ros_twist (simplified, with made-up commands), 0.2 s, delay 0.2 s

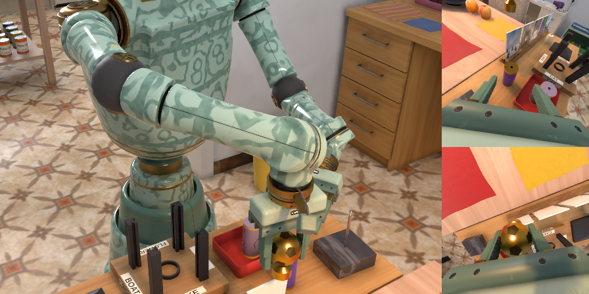R 625 -301 206, 0 0 -100, -42 -91 0, 54. L 528 -108 109, 17 -82 -54, -98 -21 1, 75. Base. Camera 986 -872 816, -56 64 -52, 75 66 1

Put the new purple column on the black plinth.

right_twist: {linear: {x: 0.000, y: 0.000, z: 0.000}, angular: {x: 0.00, y: 0.00, z: 0.00}}
right_gripper: {position: 0.044}
left_twist: {linear: {x: 0.004, y: -0.008, z: -0.006}, angular: {x: 0.00, y: 0.00, z: 0.00}}
left_gripper: {position: 0.075}
cmd_vel: {linear: {x: 0.000, y: 0.000}, angular: {z: 0.00}}
